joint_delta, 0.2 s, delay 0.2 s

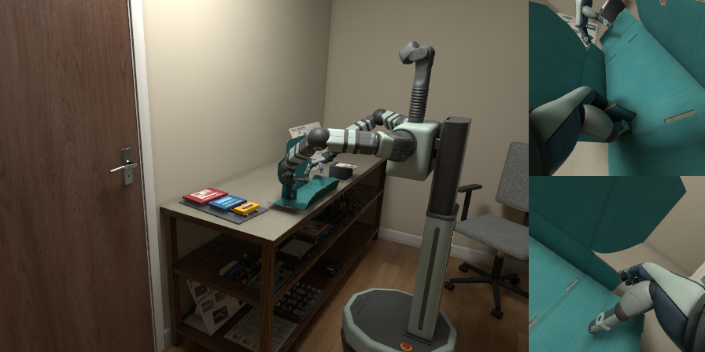R joints 102 42 54 100 26 19 -31, 567 -155 835, 1 32 -95, 100 -1 1, 81, tips 13 -10 103, 18 89 104, 3 89 106, -10 90 102. L joints 98 31 48 79 15 -21 -95, 556 122 793, -1 -1 -100, -38 93 0, 0, tips 15 -26 103, 17 -35 103, 4 -36 104, -10 -37 102. Torso joints 698. Base. Camera -232 1632 1413, 51 -81 -29, -84 -54 2

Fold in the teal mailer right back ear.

R492464528583551592579499t500500500i500500500r500499500 L486498499489494500497500t503465480i497520486m502510493r501504498 T499 B500500500
